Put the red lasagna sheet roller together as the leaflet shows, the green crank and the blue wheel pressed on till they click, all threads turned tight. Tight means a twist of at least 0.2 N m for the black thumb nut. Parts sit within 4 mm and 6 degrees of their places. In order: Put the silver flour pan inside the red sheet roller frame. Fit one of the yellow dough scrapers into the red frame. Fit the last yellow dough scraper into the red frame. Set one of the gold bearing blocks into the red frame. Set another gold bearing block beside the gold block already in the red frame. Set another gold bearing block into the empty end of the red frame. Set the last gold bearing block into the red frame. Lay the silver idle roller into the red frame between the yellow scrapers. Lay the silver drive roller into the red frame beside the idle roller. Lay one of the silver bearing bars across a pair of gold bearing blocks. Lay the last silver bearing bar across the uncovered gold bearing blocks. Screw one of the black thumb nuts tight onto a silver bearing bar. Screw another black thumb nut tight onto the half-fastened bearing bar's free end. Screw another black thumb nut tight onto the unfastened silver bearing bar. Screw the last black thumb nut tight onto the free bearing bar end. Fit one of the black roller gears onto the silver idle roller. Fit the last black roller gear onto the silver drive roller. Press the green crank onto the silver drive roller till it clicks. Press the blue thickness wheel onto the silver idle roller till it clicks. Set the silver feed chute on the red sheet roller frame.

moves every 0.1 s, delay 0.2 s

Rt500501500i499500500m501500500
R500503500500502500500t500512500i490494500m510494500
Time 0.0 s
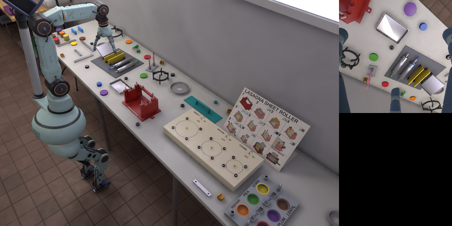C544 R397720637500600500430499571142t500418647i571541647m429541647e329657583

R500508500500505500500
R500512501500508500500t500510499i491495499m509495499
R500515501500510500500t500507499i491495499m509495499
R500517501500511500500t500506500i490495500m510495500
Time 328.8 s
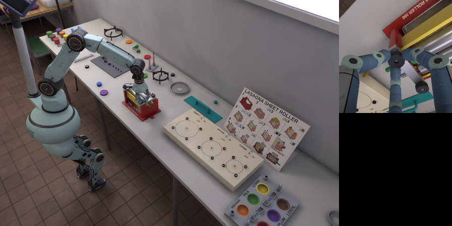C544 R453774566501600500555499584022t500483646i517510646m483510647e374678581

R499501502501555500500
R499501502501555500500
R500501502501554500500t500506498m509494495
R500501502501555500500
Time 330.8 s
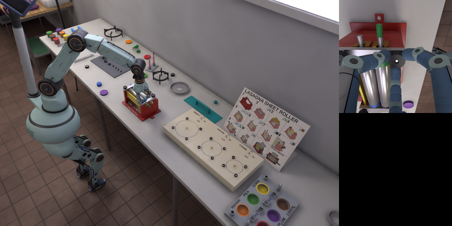C544 R454774567501600500401501489022t500483647i518510646m484510646e374679581

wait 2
Rt500504498i493497497m506495497
Rt500501499i498499499m502498499
Rt500499500i501501500m499501500
Rt500497500i503502500m497502500
Rt500495500i504502500m496503500
Rt500492500i505503500m494503500
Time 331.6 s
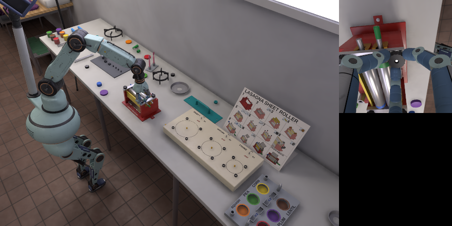C544 R454774567501600500400501494024t500482647i519510647m483510647e374679581

Rt500494500i502501500m497501500
Rt500497500
R500500500500496500500
R499500500500477500500
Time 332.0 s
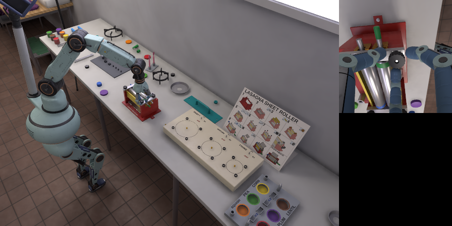C544 R454774567501600500400501494036t500474647i523513647m478513647e374679581

R499499500500457500500
R499499500500447500500
R499500500499446500500
R500500500499446500500
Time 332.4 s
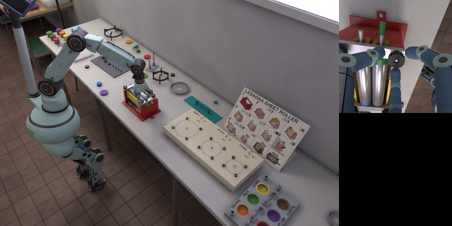C544 R454773567501600500408501461036t500474647i523513646m478513647e374678581

R500500500500446500500
R500500500500447501500
R500500500499446500500
R500500500499446500500
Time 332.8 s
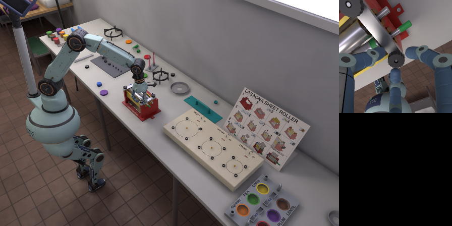C544 R454773567501600500466501406036t500474647i523513646m478513647e374678581

R500500500499445500500
R500500500500446500500
R500500500500445501500
R500500499499446501500
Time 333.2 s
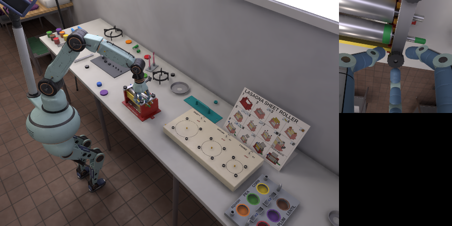C544 R454773567501600500545499411036t500474647i523513646m478513647e374678581

R500500500499446500500
R500500500500446500500
R500500500500446500500
R500500500499446500500
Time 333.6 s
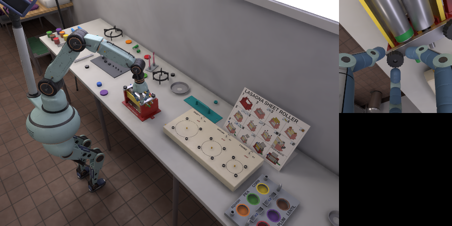C544 R454773567501600500596499473036t500474647i523513646m478513647e374678581

R500500500499446501500
R500500500499446501500
R500500500500445500500
R500500500500446500500
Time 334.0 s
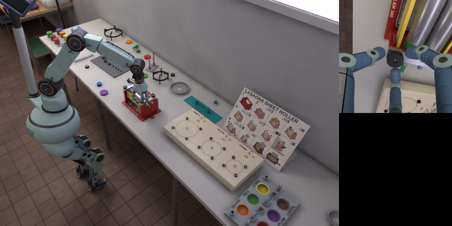C544 R454773567501600500586499552036t500474647i523513646m478513647e374678581

R500500500499446500500
R500500500499446500500
R500500500499445500500
R500500500499446500500
